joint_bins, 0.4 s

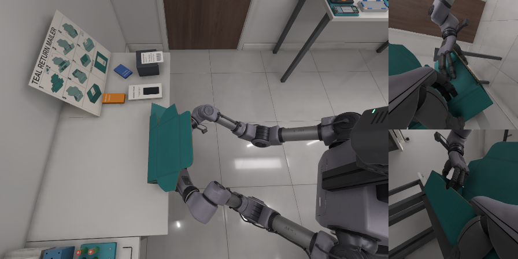R joints 42 -3 72 74 -69 -88, 698 -18 781, 55 60 -58, -6 72 69, 96, tips 16 -8 124, 26 106 124, 5 108 125, -16 106 122, -39 101 104. L joints 37 -14 108 13 -92 -74, 638 135 842, 66 15 -73, -32 94 -10, 37, tips 15 -22 124, 23 -74 125, 5 -74 125, -11 -40 64, -27 -37 58. Torso joints 199. Base. Camera 528 241 1667, 9 -39 -91, -95 -30 3

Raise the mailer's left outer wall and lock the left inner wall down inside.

128 128 128 128 128 128 224 128 128 128 128 128 128 128 127 127 128 128 128 128 128 128 128 130 124 129 132 128 106 128 126 128 128 129 128 128 128 128 128 128 130 128 127 129 128 128 128 128
